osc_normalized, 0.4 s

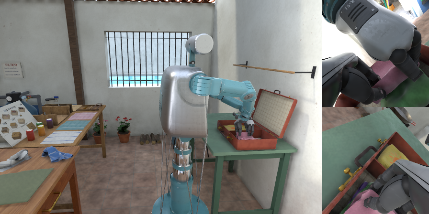R 447 87 87, 0 -21 -98, 0 98 -21, 5, tips 15 28 125, 22 47 125, 6 49 126. L 525 75 87, -1 -21 -98, 0 98 -21, 5, tips 15 -31 125, 21 -52 126, 5 -51 126. Base. Camera -255 -1202 682, 8 96 -27, 100 -8 0

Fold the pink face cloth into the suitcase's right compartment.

[0.001, 0.044, -0.045, -0.012, -0.001, -0.009, 1.00, 0.000, 0.000, 0.000, 0.000, 0.000, 0.000, 0.000, 0.000, 0.000, -0.001, 0.044, -0.046, 0.000, 0.000, 0.000, 1.00, 0.000, 0.000, 0.000, 0.000, 0.000, 0.000, 0.000, 0.000, 0.000, 0.000, 0.000, 0.000]
